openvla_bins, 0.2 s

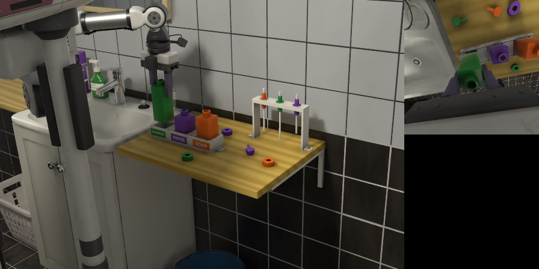R -119 -128 1621, 5 92 39, 78 21 -59, 45. Base. Camera 1363, -5 -92 -39

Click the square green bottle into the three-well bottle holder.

128 129 128 128 128 128 80 128 128 128
